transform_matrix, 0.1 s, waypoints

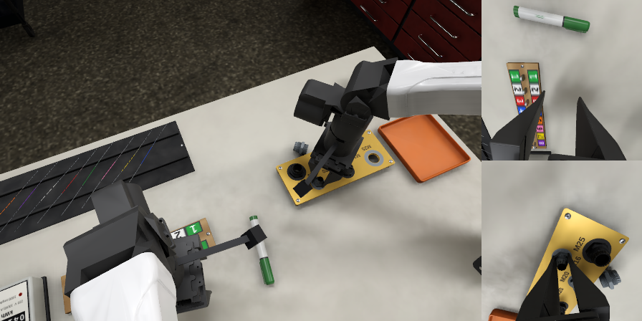R 382 -48 32, 0 0 -100, 89 46 0, 19. L 332 246 102, 0 -1 -100, -94 34 -1, 51. Camera 241 217 612, 42 -23 -88, -52 -85 -3
right matrix: -0.457 0.889 0.004 0.382 0.889 0.457 -0.002 -0.048 -0.004 0.003 -1.000 0.032; gripper: 0.019
left matrix: -0.338 -0.941 0.003 0.332 -0.941 0.338 -0.009 0.246 0.007 -0.006 -1.000 0.102; gripper: 0.051

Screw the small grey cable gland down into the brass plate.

right matrix: -0.143 0.990 -0.002 0.382 0.990 0.143 -0.001 -0.048 -0.001 -0.002 -1.000 0.032; gripper: 0.036
left matrix: -0.348 -0.937 -0.001 0.332 -0.937 0.348 -0.008 0.246 0.008 -0.001 -1.000 0.102
